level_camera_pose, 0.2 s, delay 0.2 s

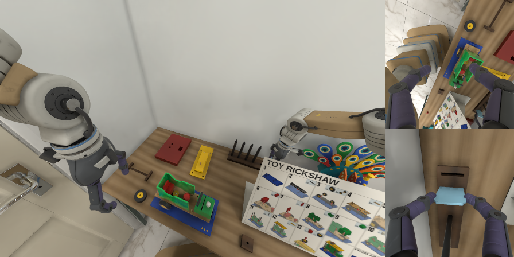R 419 589 401, 3 100 8, -39 9 -92, 46, tips 0 -31 146, 0 32 146. L -182 314 145, 1 100 1, -4 -1 100, 65, tips 0 42 146, 0 -40 147. Base. Head -7 41. Camera 1410, 0 66 75, 100 0 0
R605647350503600508461509408046t500500500i500500500 L454579286501600501496499600065t500500500i500500500 B500500500 E500500

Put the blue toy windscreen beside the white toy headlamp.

R605645350504600509461509408031t500525492i500464487 L454579286501600501496499600066
